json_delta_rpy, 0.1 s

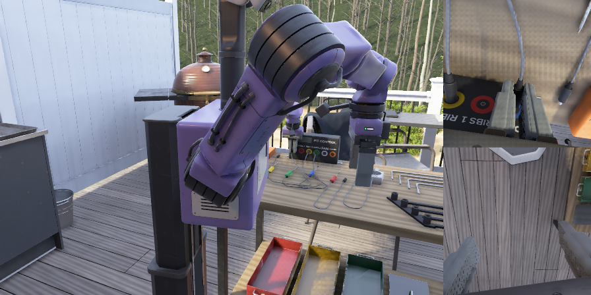R 349 -81 299, 0 0 -100, 0 100 0, 94. L 186 823 62, 4 19 -98, -98 19 0, 11. Base. Camera 219 -807 563, -23 93 -29, 97 24 -1

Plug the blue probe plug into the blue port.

{"left": {"position": {"x": 0.4, "y": 3.0, "z": 0.3}, "grip": 0.00}}
